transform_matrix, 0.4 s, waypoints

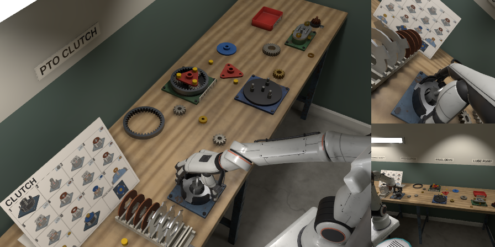R 472 228 32, 1 2 -100, 94 33 2, 125, tips 21 -6 177, 33 140 178, 9 140 178, -15 60 79, -31 60 72. Base. Camera -159 778 1275, 53 -42 -73, -62 -78 0
matrix: -0.331 0.943 0.014 0.472 0.944 0.331 0.015 0.228 0.009 0.019 -1.000 0.032; gripper: 0.125; thumb: 0.021 -0.006 0.177; index: 0.033 0.140 0.178; middle: 0.009 0.140 0.178; ring: -0.015 0.060 0.079; little: -0.031 0.060 0.072
base: 0.000 0.000 0.000

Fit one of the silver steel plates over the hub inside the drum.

matrix: -0.331 0.944 0.012 0.471 0.944 0.331 0.015 0.228 0.010 0.016 -1.000 0.032; gripper: 0.127; thumb: 0.021 -0.008 0.177; index: 0.033 0.142 0.178; middle: 0.009 0.142 0.178; ring: -0.015 0.061 0.079
